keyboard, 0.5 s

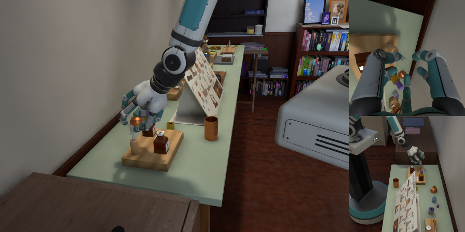R -141 343 688, -58 78 25, -30 -49 82, 51, tips 0 -33 147, 32 -10 147, 20 27 147, -20 27 147, -32 -10 147. Base. Camera 1258, -2 44 90, 100 5 0

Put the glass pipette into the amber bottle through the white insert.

> a9 f3 s2 i3 q3 j3
